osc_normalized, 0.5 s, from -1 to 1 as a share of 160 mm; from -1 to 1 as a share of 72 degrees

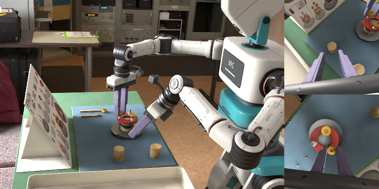R 544 -138 112, 0 0 -100, 75 67 0, 25. L 509 105 151, 47 -33 -82, -57 -82 0, 41. Base. Camera 690 1236 766, -16 -91 -38, -99 14 7

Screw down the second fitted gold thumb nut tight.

[-0.001, 0.006, -0.001, 0.000, 0.000, -0.822, 0.80, 0.000, 0.000, 0.000, 0.000, 0.000, 0.000, 0.36, 0.000, 0.000, 0.000]
